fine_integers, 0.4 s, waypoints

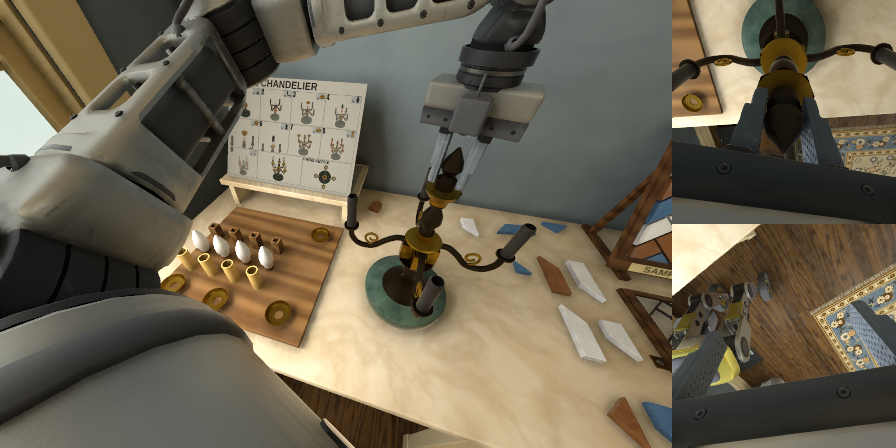R 250 -390 441, 0 0 -100, 0 -100 0, 110. L 437 87 332, 1 0 -100, 4 -100 0, 29. Base. Head 36 44. Camera 106 49 510, 58 43 -69, 59 -80 0
25034,-38983,44084,-31412,27,-21,11000,43730,8662,33219,-31407,-670,-114,2891,0,0,0,6365,7618

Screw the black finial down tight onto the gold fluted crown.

25032,-38988,44092,-31414,30,-19,11000,43662,8715,33015,-28787,12315,-72,1887,-2,2,0,6358,7619
